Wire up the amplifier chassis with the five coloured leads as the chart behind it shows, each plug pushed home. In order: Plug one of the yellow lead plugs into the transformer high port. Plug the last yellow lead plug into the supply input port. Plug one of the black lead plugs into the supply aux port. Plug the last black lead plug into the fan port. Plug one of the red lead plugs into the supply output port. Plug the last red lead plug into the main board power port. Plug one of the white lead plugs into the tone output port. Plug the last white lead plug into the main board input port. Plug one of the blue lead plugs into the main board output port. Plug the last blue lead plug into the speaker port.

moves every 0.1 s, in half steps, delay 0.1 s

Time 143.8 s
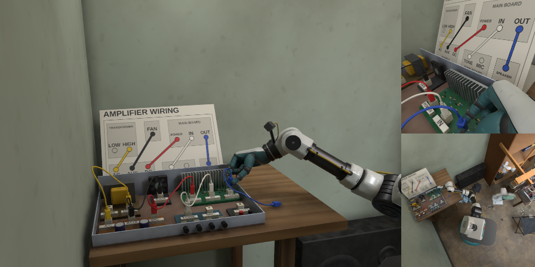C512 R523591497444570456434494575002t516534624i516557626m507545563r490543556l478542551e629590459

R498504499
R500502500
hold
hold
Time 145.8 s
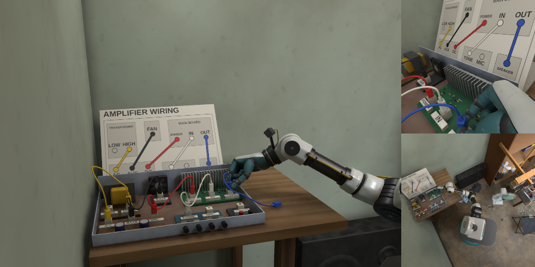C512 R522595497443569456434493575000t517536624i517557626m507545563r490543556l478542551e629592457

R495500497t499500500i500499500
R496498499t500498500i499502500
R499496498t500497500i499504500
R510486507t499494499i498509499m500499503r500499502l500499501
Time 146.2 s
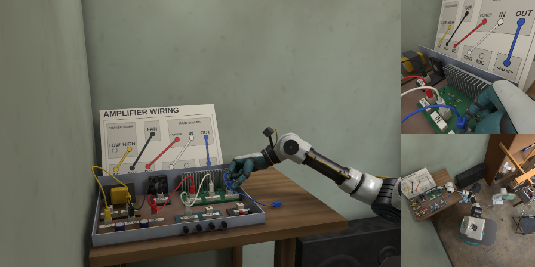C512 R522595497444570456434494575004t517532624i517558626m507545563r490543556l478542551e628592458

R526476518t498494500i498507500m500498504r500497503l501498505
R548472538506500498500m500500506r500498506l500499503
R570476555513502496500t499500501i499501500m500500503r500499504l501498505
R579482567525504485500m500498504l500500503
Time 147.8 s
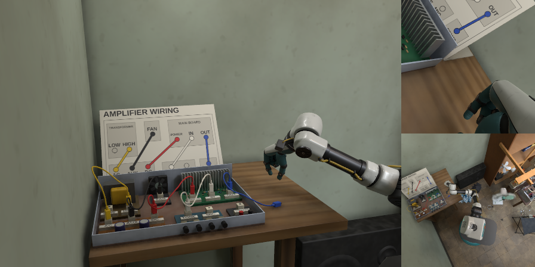C512 R561592513507597522438487578011t515528625i515565626m506544574r490540566l479539560e640586460

R477488427512506470500
R476488424514506467500
R475488418515506465500
R473488412516506462500
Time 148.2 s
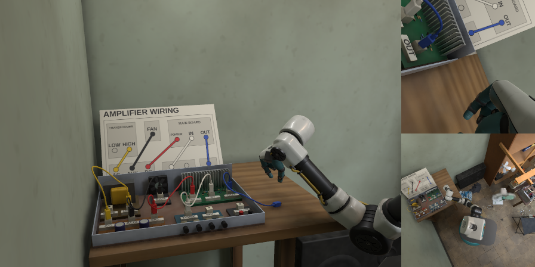C512 R558590500527591531440491579011t515528625i515565626m506544574r490540566l479539560e607605442

R467492405516506460500
R463496400514504463500
R470506417509502473500
R484516444503500487500
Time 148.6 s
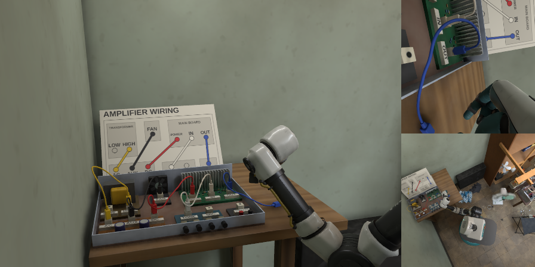C512 R552589483549578538441497581011t515528625i515565626m506544574r490540566l479539560e582609415

R495516474
R499506490
hold
hold
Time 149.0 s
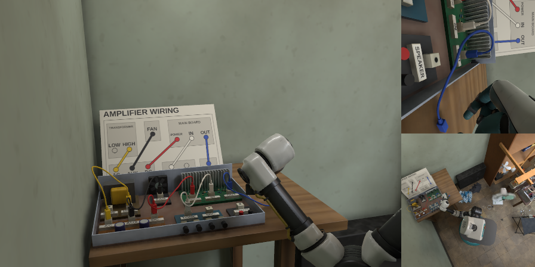C512 R551591478552576538441499581011t515528625i515565626m506544574r490540566l479539560e580609405

hold
R502502499499500498500
R505510505
R510518507501500496500
R510522507
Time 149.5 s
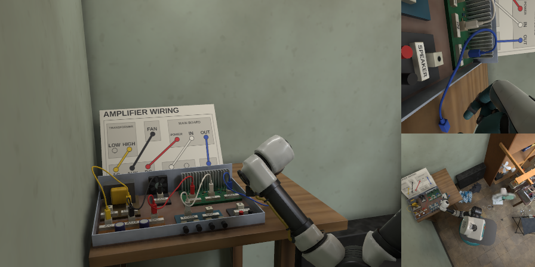C512 R552593479553576538441500581011t515528625i515565626m506544574r490540566l479539560e580610405

R510524506501500498500
R507524504
R505526503
R502526501
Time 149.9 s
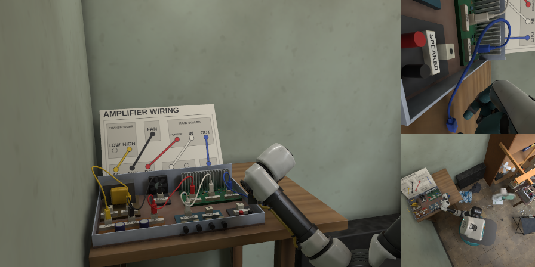C512 R554598481554575539441501581011t515528625i515565626m506544574r490540566l479539560e585612405

R500520500
R500512500501500498500
R501506498
R501502498500500500500
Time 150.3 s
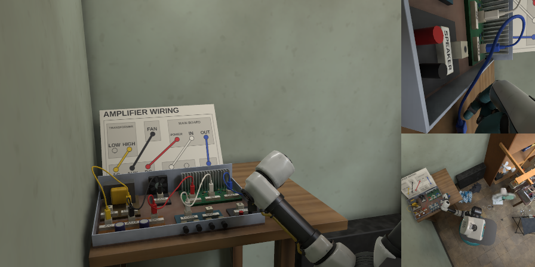C512 R554602481555574539441501581011t515528625i515565626m506544574r490540566l479539560e588614405

hold
hold
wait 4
R500496500
hold
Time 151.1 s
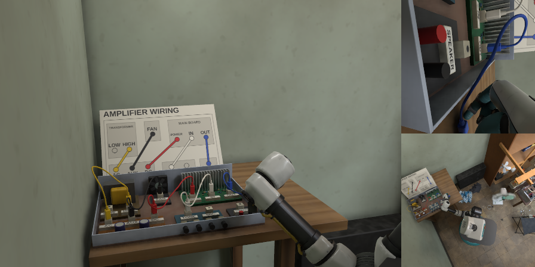C512 R554603481554575539441501581011t515528625i515565626m506544574r490540566l479539560e588614404

hold
hold
Rt500506500i500494500
hold
Rt500506500i500494500
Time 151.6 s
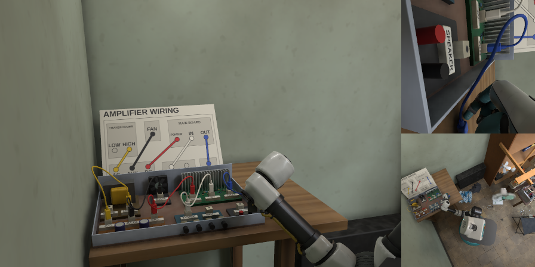C512 R554603481554575539441501581010t515529625i515564626m506544574r490540566l479539560e588614405

Rt500506500i501494500
Rt500502500i501493500
Rt501508497i502491497m500500499
R501498498t502517494i503484493m500500497r500500497l500500498
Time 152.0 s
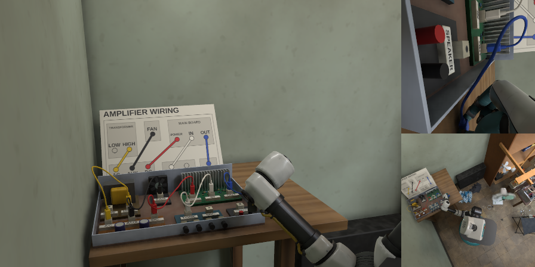C512 R554603481554575539441501581002t515534625i516559627m506544574r490540566l479539560e588614405

Rt503525490i504478489
Rt502520493i503482492m500500497r500500497l501500497
Rt502516494i502484494m500500497r500500497l501501497
Rt502518493i502482492m500500497r500500497
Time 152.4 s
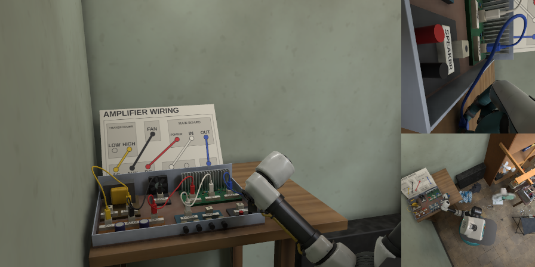C512 R554602481554575539441501581000t515536624i517558626m506544572r490540563l479539557e588614405

Rt502516494i502484494m500500497r500500497l500500498
Rt502511496i502489496m500500497r500500497l500500498
Rm500500497l500500498
R501488498500498500500m500500497r500501497l500501498
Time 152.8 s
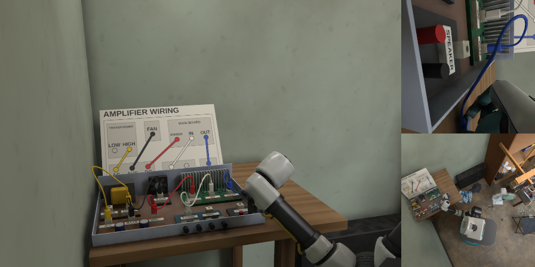C512 R554603481554575539441501581001t515535624i516558625m506544568r490540560l479539554e588614405

R500472500500496500500m500500497l500501498
R501458504496490509500
R501454510490482522500m500501498r499501499l500501499
R501460516482474532500
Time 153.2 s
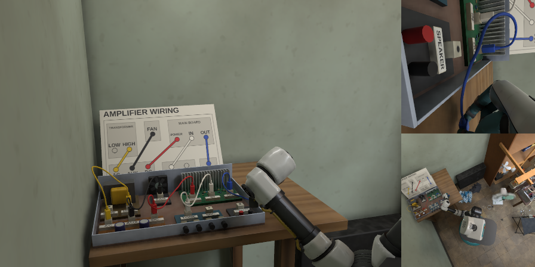C512 R554599482552576539439501579001t515535624i516558625m506544565r490541557l479541552e587613407

R498470521477470536500
R495480520474470534500t502516495i502486494m500500499r500502499
R492486517471472531500t503518494i503483493
R489486512469474530500t503521493i503481492
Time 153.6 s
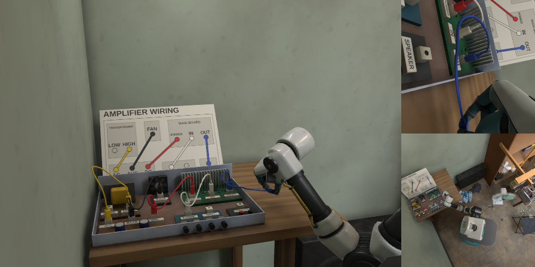C512 R552594486527590535426496567001t515535624i516557625m506545563r490542556l478541551e596612424

R481484505464482533500t503523491i504479491
R472482496458492537500t504525490i505476489
R465480487455506538500
R461478480456520535500
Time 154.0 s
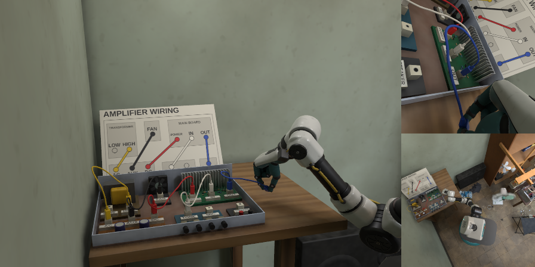C512 R548592487503599516419493558001t515536624i516557625m506545563r490543556l478541551e617603446

R460476476458530535500
R463474471462536536500t503523490i504478490
R467476470466538535500t502516494i502485494l500501499
R470478469470540533500t502511497i502489497
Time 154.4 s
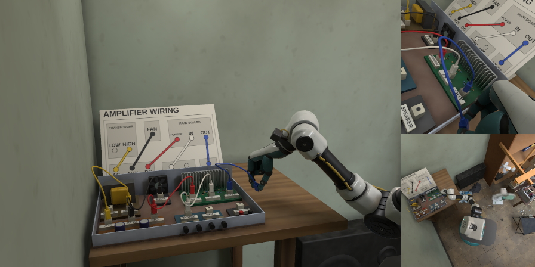C512 R540589482481598490431494572001t515536624i516557625m506545563r490543556l478541551e620599451

R470482467471542535500i501489496
R472484466474542534500
R474490466478540533500
R476496467482536530500
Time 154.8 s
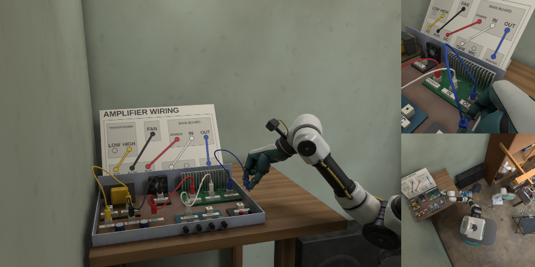C512 R533585476454587480455497589001t515535625i516558625m506545563r490543556l478542550e616605444

R480510472488530522500t502513496i502488496
R484520480495520512500t502512496i502489496
R490518486499512502500
R498508492
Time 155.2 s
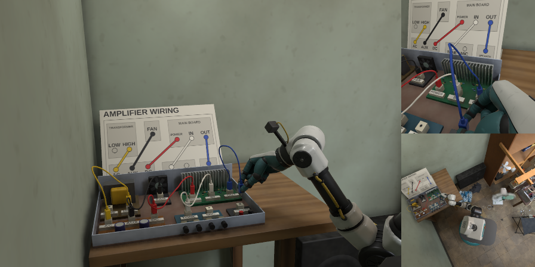C512 R528587471438576484474500597001t515535624i516558625m506545563r490543556l478542550e606613428

hold
R501498498
hold
R500500494
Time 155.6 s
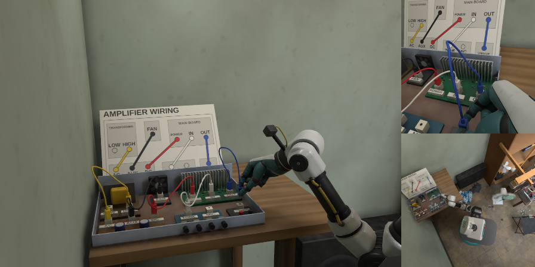C512 R528588470438577485477500597001t516535624i516558625m506545563r490543556l478542550e604614425

R503506487501500504500
R504512484
R501510489501500504500
R499506496
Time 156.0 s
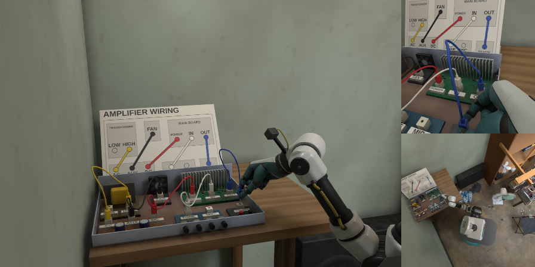C512 R528590469437576485477499597001t516535624i516558625m506545563r490543556l478542550e606616422

R498504499
R498504499
R499504498
R499504498
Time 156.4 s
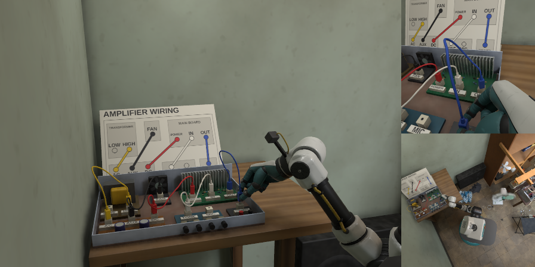C512 R527591469436575485477499597001t516535624i516558625m506545563r490543556l478542550e607616421

hold
Rt501512496i502488496
Rt501515495i502485495
Rt501518493i503482493
